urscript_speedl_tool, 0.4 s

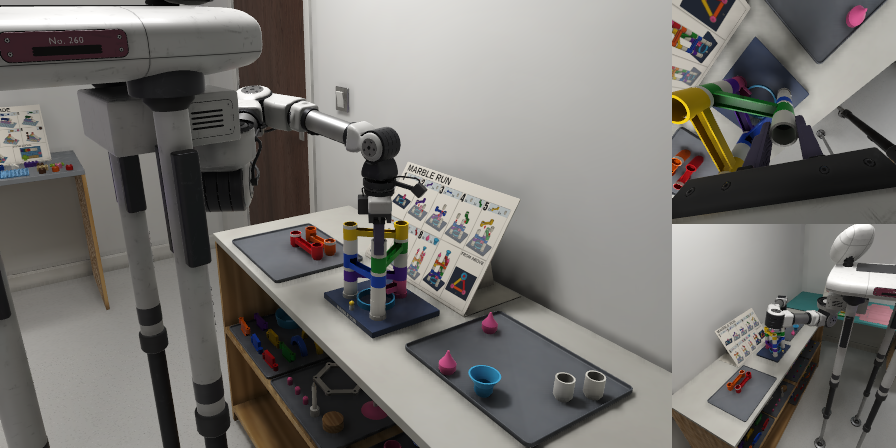R 85 467 1098, 0 100 0, -4 0 -100, 32. Base. Camera 662, -1 35 94, 100 2 0

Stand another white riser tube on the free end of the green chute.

speedl(in_tool([0.000, 0.000, -0.001, 0.00, 0.00, 0.00]), a=5)
rq_move(135)
set_base([0.000, 0.000, 0.000])
